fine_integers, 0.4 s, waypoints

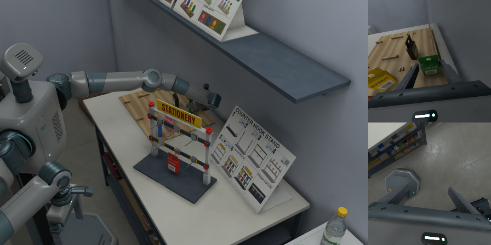R 353 -408 1014, 0 0 -100, 0 -100 0, 128. L 641 667 818, -45 68 -58, 83 55 0, 72. Base. Camera 800 -1083 1999, -10 80 -60, 99 12 0
35341,-40847,101392,31415,-11,-32,12800,64134,66727,81822,-10595,-19751,-5487,7244,0,0,0

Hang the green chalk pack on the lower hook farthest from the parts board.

35361,-40916,101357,31412,-12,-19,12800,64163,66776,81857,-10605,-19772,-5505,6723,-13,19,1
